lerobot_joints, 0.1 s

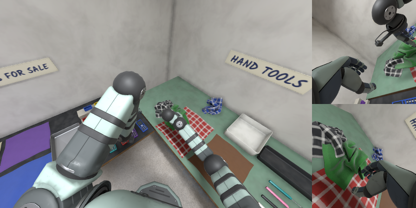R joints 44 1 128 81 12 103 -89, 549 -10 902, 0 0 -100, 82 -57 0, 43, tips 12 11 105, 17 67 105, 3 67 105, -11 68 102. L joints 117 -13 -6 139 55 99 63, 463 213 1003, 56 -13 -82, -79 19 -58, 43, tips 12 -11 105, 18 -67 105, 3 -67 105, -11 -68 102. Torso joints 794. Base. Head 14 48. Camera 132 20 1526, 65 16 -74, 24 -97 0
{"right_j1.pos": 43.7, "right_j2.pos": 1.3, "right_j3.pos": 127.7, "right_j4.pos": 81.0, "right_j5.pos": 12.0, "right_j6.pos": 103.3, "right_j7.pos": -88.7, "right_grip.pos": 54, "right_thumb_x.pos": 12.5, "right_thumb_y.pos": 11.2, "right_thumb_z.pos": 104.6, "right_index_x.pos": 17.5, "right_index_y.pos": 67.1, "right_index_z.pos": 104.9, "right_middle_x.pos": 3.5, "right_middle_y.pos": 67.4, "right_middle_z.pos": 105.1, "right_ring_x.pos": -10.6, "right_ring_y.pos": 67.7, "right_ring_z.pos": 102.0, "left_j1.pos": 117.0, "left_j2.pos": -12.9, "left_j3.pos": -5.8, "left_j4.pos": 138.6, "left_j5.pos": 54.9, "left_j6.pos": 99.0, "left_j7.pos": 63.2, "left_grip.pos": 54, "left_thumb_x.pos": 12.0, "left_thumb_y.pos": -11.2, "left_thumb_z.pos": 104.6, "left_index_x.pos": 17.6, "left_index_y.pos": -67.1, "left_index_z.pos": 105.4, "left_middle_x.pos": 3.5, "left_middle_y.pos": -67.5, "left_middle_z.pos": 105.4, "left_ring_x.pos": -10.9, "left_ring_y.pos": -67.7, "left_ring_z.pos": 102.0, "t1.pos": 794.1, "forward.pos": 0.0, "left.pos": 0.0, "turn_left.pos": 0.0, "pan.pos": 14.0, "tilt.pos": 48.0}

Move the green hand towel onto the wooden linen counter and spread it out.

{"right_j1.pos": 43.8, "right_j2.pos": 1.1, "right_j3.pos": 126.7, "right_j4.pos": 79.3, "right_j5.pos": 11.7, "right_j6.pos": 101.8, "right_j7.pos": -88.0, "right_grip.pos": 55, "right_thumb_x.pos": 12.5, "right_thumb_y.pos": 11.0, "right_thumb_z.pos": 104.6, "right_index_x.pos": 17.4, "right_index_y.pos": 67.3, "right_index_z.pos": 105.0, "right_middle_x.pos": 3.5, "right_middle_y.pos": 68.4, "right_middle_z.pos": 105.1, "right_ring_x.pos": -10.6, "right_ring_y.pos": 68.7, "right_ring_z.pos": 101.9, "left_j1.pos": 117.0, "left_j2.pos": -12.9, "left_j3.pos": -5.8, "left_j4.pos": 138.5, "left_j5.pos": 55.0, "left_j6.pos": 99.0, "left_j7.pos": 63.3, "left_grip.pos": 54, "left_thumb_x.pos": 12.1, "left_thumb_y.pos": -11.0, "left_thumb_z.pos": 104.6, "left_index_x.pos": 17.5, "left_index_y.pos": -66.5, "left_index_z.pos": 105.4, "left_middle_x.pos": 3.5, "left_middle_y.pos": -66.8, "left_middle_z.pos": 105.4, "left_ring_x.pos": -10.9, "left_ring_y.pos": -67.9, "left_ring_z.pos": 102.1, "t1.pos": 794.0, "forward.pos": -0.1, "left.pos": 0.0, "turn_left.pos": 0.0, "pan.pos": 14.1, "tilt.pos": 47.9}
